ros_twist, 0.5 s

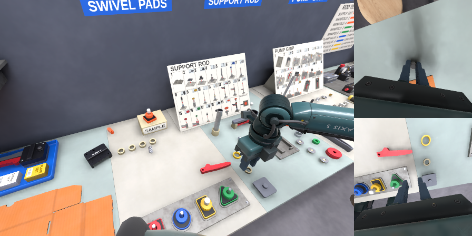R 339 -300 109, 0 0 -100, 18 -98 0, 26. L 264 773 18, 5 14 -99, 94 -35 0, 15. Base. Camera 112 -20 540, 74 -18 -65, -23 -97 0

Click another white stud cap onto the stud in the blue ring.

right_twist: {linear: {x: 0.000, y: 0.000, z: 0.000}, angular: {x: 0.00, y: 0.00, z: 0.00}}
right_gripper: {position: 0.026}
left_twist: {linear: {x: 0.017, y: -0.156, z: 0.086}, angular: {x: 0.00, y: 0.00, z: -0.31}}
left_gripper: {position: 0.007}
cmd_vel: {linear: {x: 0.000, y: 0.000}, angular: {z: 0.000}}
